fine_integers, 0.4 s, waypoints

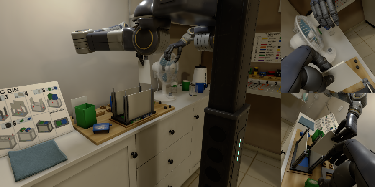R 341 -286 355, 10 29 -95, 30 90 31, 42, tips 15 18 124, 21 75 125, 4 75 125, -12 76 122, -28 78 110. L 427 -107 342, -12 -8 -99, -4 100 -8, 0, tips 15 -40 123, 23 -52 126, 7 -53 124, -10 -41 59, -20 -38 54. Base. Camera -317 658 449, 69 -67 -27, -70 -71 -2
34058,-28619,35465,4867,30145,4791,4229,1478,1815,12440,2106,7543,12544,401,7545,12545,-1244,7617,12151,-2758,7791,10958,42709,-10663,34230,472,-30153,1257,0,1455,-3994,12346,2308,-5208,12567,670,-5270,12439,-964,-4101,5906,-2001,-3779,5434,0,0,0

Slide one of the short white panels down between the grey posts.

34054,-28604,35467,4864,30144,4784,4240,1452,1801,12454,2104,7547,12542,398,7608,12545,-1245,7600,12148,-2752,7776,10959,42694,-10693,32599,511,-30128,1288,44,2013,-7655,10180,1779,-3123,11432,426,-3462,11335,-982,-4126,5855,-1930,-3771,5452,7,-5,-1
